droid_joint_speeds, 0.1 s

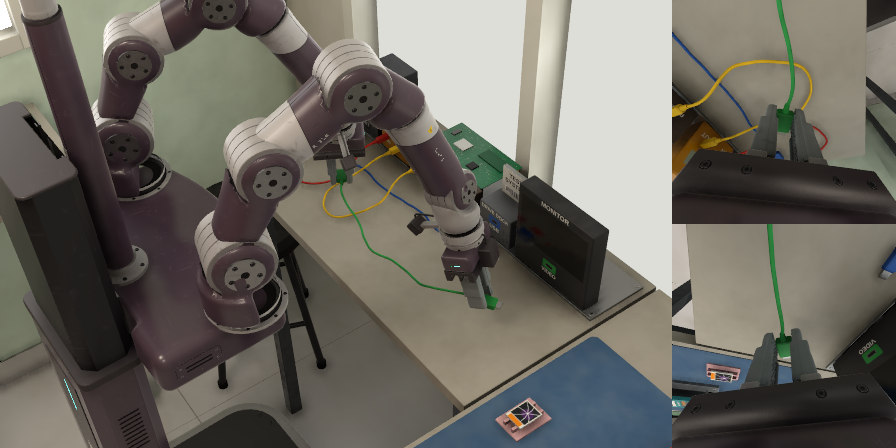R joints 17 22 21 113 -35 16 76, 409 -334 874, 12 -21 -97, 87 50 0, 20. L joints -25 19 32 98 -20 31 99, 413 64 874, 10 15 -98, -84 55 0, 20. Torso joints 660. Base. Camera -346 -1136 2051, 39 63 -68, 81 -58 -7

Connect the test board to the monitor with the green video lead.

[0.19, 0.36, -0.50, 0.05, 0.75, -0.09, -1.59, 1.00, -0.14, 0.22, -0.10, -0.26, -0.11, 0.02, -0.49, 1.00, 0.000, 0.000, 0.000, 0.00]
